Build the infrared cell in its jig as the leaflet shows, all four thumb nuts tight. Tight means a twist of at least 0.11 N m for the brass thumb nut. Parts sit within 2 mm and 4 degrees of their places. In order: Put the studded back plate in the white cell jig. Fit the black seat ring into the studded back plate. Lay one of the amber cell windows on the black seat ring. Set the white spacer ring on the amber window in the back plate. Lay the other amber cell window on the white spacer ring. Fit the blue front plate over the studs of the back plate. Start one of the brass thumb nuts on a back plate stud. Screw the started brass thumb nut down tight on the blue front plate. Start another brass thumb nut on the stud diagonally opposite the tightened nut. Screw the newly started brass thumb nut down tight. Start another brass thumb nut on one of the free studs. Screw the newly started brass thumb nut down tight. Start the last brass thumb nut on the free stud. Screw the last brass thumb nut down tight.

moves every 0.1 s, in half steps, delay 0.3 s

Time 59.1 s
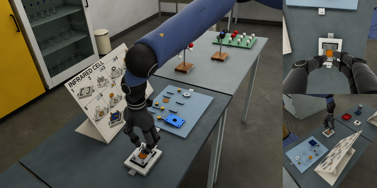C535 R484653389499600500582501443014t500481676i515518678m485518678e577535441

R522474526501482543500
R533468542503478553500e572462630
R545468556508476556500e583464634
R558470574514474554500e590468628
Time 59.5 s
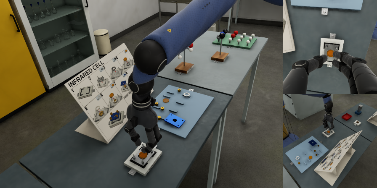C535 R486651391484599501585514449014t500481676i515518678m485518678e584529457

R566472590519476551500e592474617
R571480602524476536500e589480602
R569488606528478517500e578478578
R567496606529480502500e570478563
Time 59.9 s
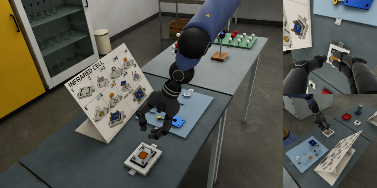C535 R495645405446584501579551467014t500481676i515518678m485518678e603521483

R567496606530482496500e571476555
R570498608531482493500e572476550
R568498608531482491500e572478548
R568498608530482489500e573480548
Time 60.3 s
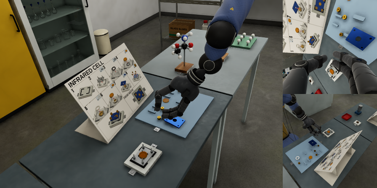C535 R507642426436576507575565488014t500481676i515518678m485518678e616516496

R568498608530482489500e572482542
R565498605527480482500e575496547
R561500597523480473500e580540569
R550508590514478460500e567578576
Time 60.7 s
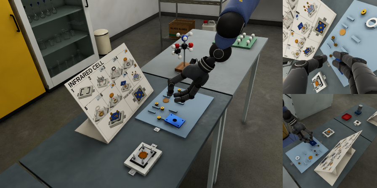C535 R522643450438577515578560514014t500481676i515518678m485518678e632511506

R541520577503478446500e530564547
R526528556495476440500
R513532534488474441500
R505532515485480448500
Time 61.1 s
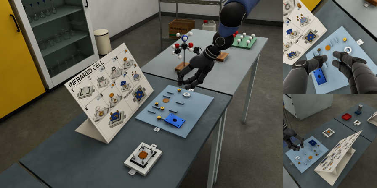C535 R536644472450585518584541536014t500481676i515518678m485518678e649517520

R501534506485486456500
R498526500488492472500
R500516498495498487500
R502506498499500496500
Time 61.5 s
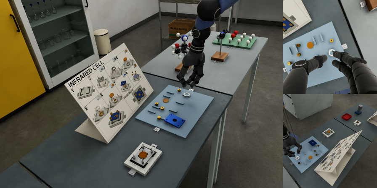C535 R541651482487599506586509550014t500481676i515518678m485518678e642521519

hold
hold
hold
hold
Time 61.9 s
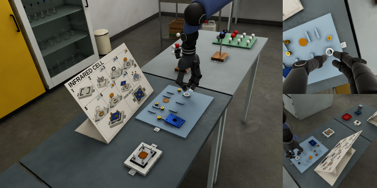C535 R541656482500600500585500552014t500481676i515518678m485518678e635524515

hold
hold
R500500500
R498504502
